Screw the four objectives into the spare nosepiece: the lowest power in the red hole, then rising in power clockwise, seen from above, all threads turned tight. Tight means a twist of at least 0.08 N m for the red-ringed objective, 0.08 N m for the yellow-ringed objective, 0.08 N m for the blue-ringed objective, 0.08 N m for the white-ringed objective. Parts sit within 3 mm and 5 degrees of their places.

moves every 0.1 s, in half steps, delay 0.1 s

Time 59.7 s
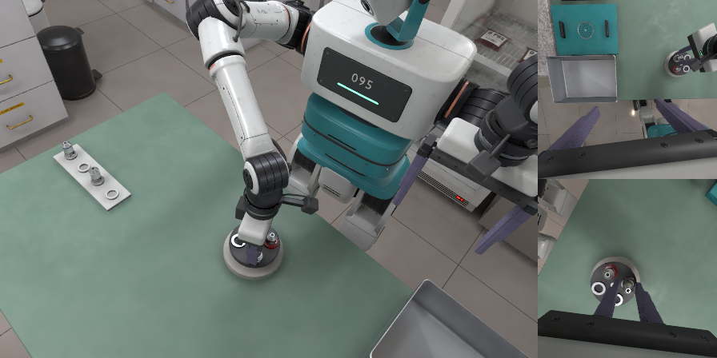C551 R514686351500600500481500402036e487591415 L583623335500600500419500558128e653584341

R500500500500396500500
R500500500500396500500e490514500
R500500500500394500500
R500500500500394500500
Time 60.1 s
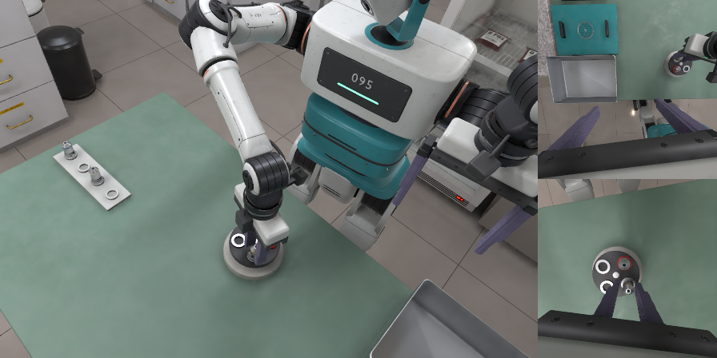C551 R514686351500600500566500425036e483596416 L583623335500600500419500558128e653584341

R500502500500396500500
R500500500500396500500
R500500500500394500500
R500500500500394500500
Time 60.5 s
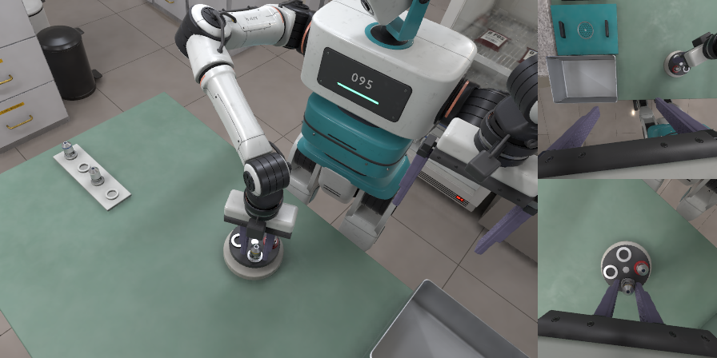C551 R514686351500600500599500486036e482600416 L583623335500600500419500558128e653584341

R500500500500396500500e494510502
R500500500500396500500
R500500500500396500500
R500500500500396500500
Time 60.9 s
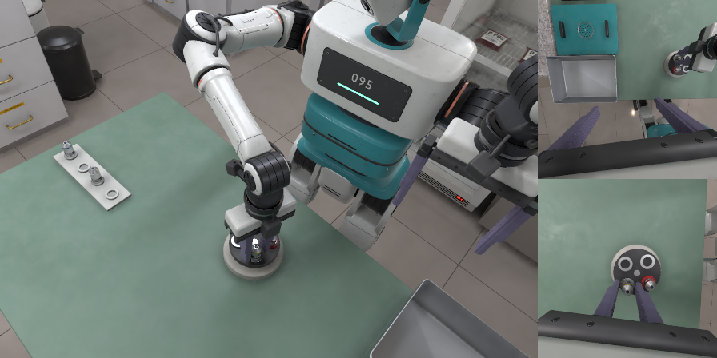C551 R514686351499600500571501570036e480604416 L583623335500600500419500558128e653584341

R500500500500394500500
R500502500500394500500
R500500500502396500500
R502500500502396500500e500504500
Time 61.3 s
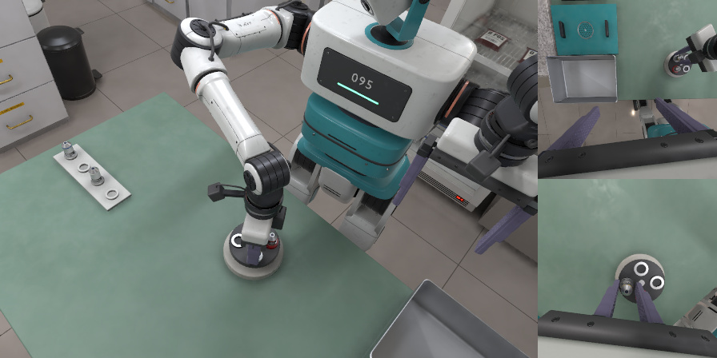C551 R514686351500600499508501600036e478607416 L583623335500600500419500558128e653584341

R500500500500394500500
R500500500500394500500
R500500500500396500500
R500500500500396500500
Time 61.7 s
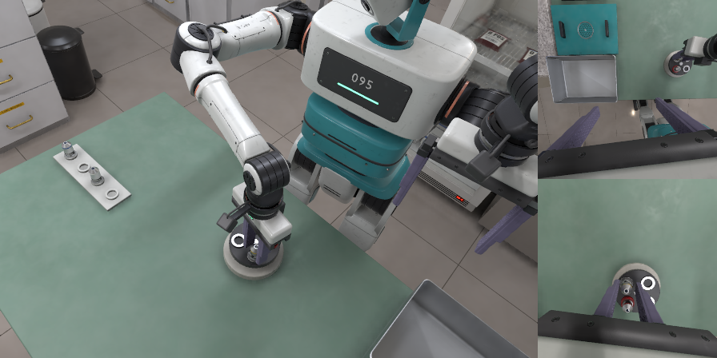C551 R514686351500600500433500574036e478609416 L583623335500600500419500558128e653584341

R500500500500418500500
R498500500500462502500
hold
hold
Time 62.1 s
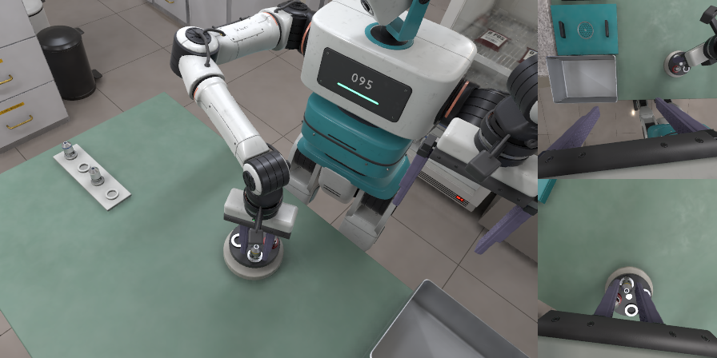C551 R514686351500600500404500526036e477611416 L583623335500600500419500558128e653584341

R502500500500500500464
hold
R500500500
hold
hold
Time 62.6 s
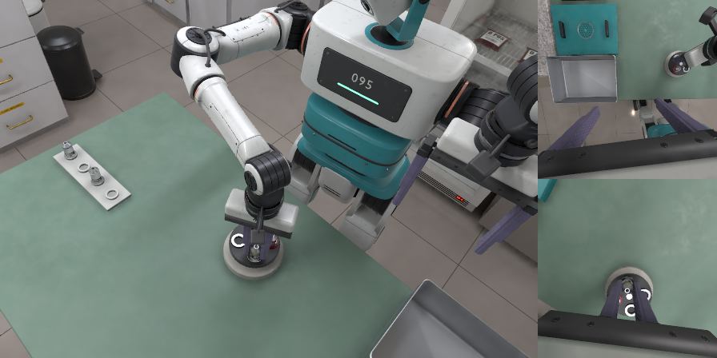C551 R514686351500600500403500526023e477610416 L583623335500600500419500558128e653584341

hold
R498500500500508500500
R498500500500548500500
R498500500500588500500
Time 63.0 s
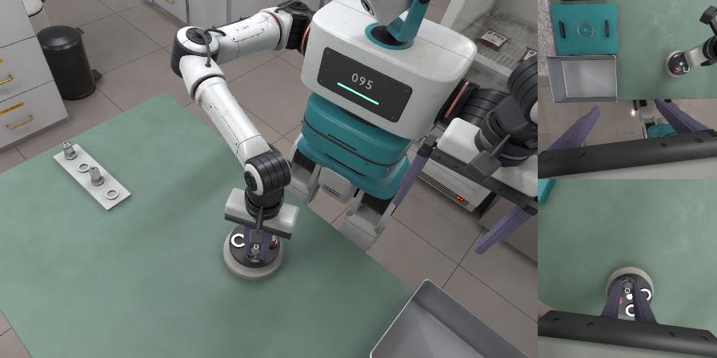C551 R514686351500600500406500533022e477610416 L583623335500600500419500558128e653584341

R498500500500606500500e504484500
R496500500500610500500
R496500500500610500500
R496500500500610500500
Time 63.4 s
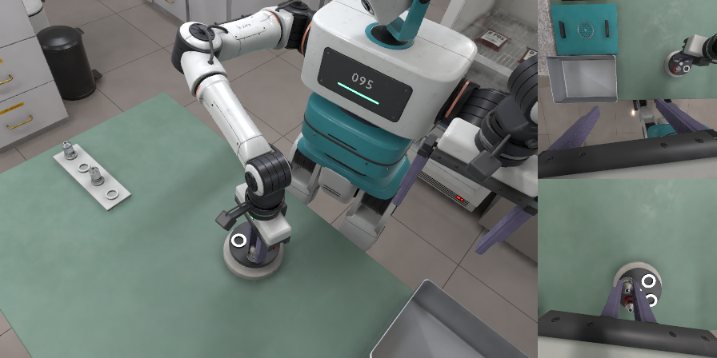C551 R515686351500600500458500591022e478608416 L584623335500600500419500558128e653584341

R496500502500610500500
R496500502500610500500e504482502
R496500502500610500500
R496500502500610500500
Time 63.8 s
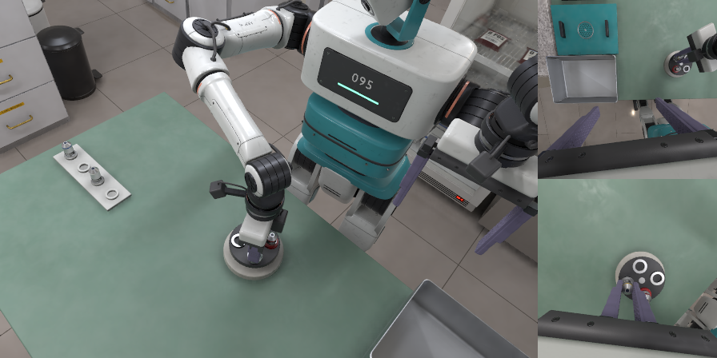C551 R515686350500600500539500592022e479605415 L583623335500600500419500558128e653584341

R496500502500610500500
R496500504500610500500
R496500504500610500500
R498500504500610500500e508476502
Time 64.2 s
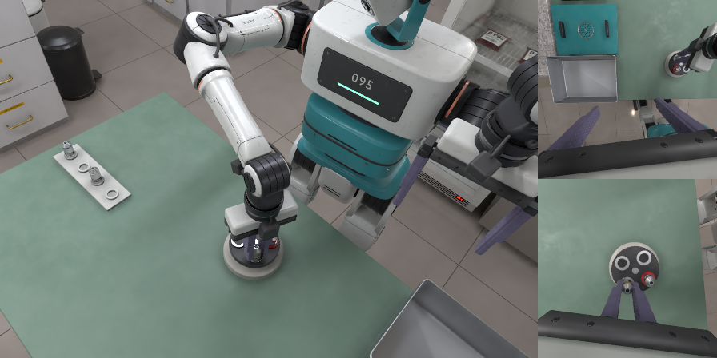C551 R514686350500600500594500533022e480603415 L583623335500600500419500558128e653584341

R498500504500608502500
R498500504500608502500
R498500504500610500500
R498500504500610500500
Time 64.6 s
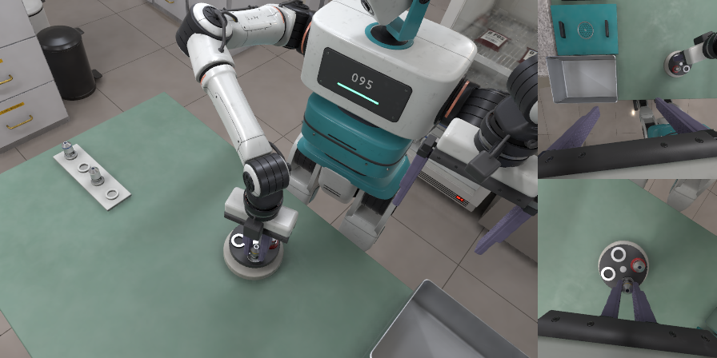C551 R514686350500600500588500452022e482598415 L583623335500600500419500558128e653584341

R500500504500610502500
R500500504500610502500
R500500504500610500500e518474500
R500500504500608500500
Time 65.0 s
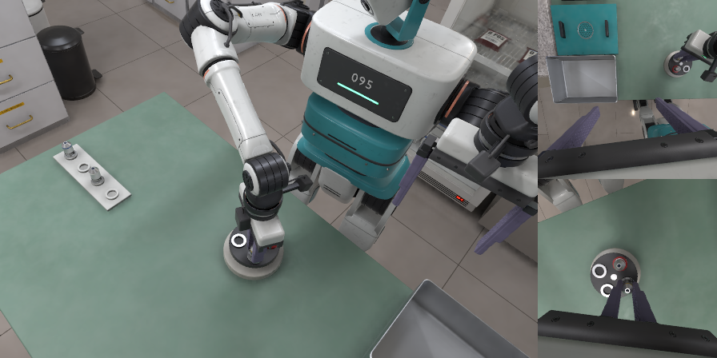C551 R514686350500600500523500403022e485595415 L583623335500600500419500558128e653584341

R500500502500608502500
R500500502500602500500
R500500502500564500500
hold
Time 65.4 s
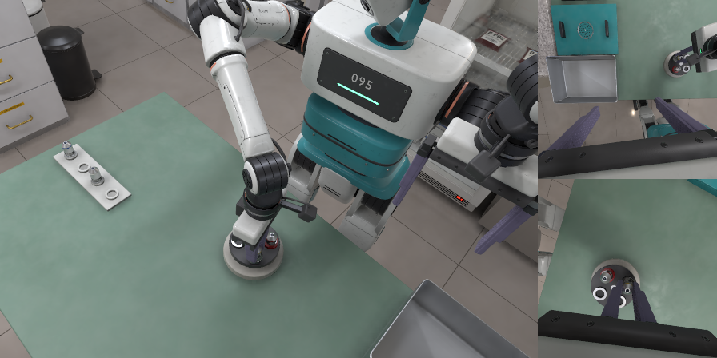C551 R514686351500600499449500414022e489589415 L583623335500600500419500558128e652584341

hold
hold
R500500502502500500514
hold
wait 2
